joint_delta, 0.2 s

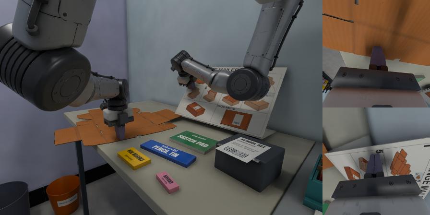R joints 5 -7 6 106 -48 -93 -16, 442 -355 167, 12 -68 -73, -7 -74 67, 0. L joints 26 18 -59 81 33 -80 44, 439 79 16, 1 -4 -100, -11 -99 4, 0. Torso joints 499. Base. Camera -85 368 260, 70 -67 -23, -69 -72 1

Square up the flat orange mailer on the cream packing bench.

R487506508499510513502505 L490519497495493504494505 T498 B500500500
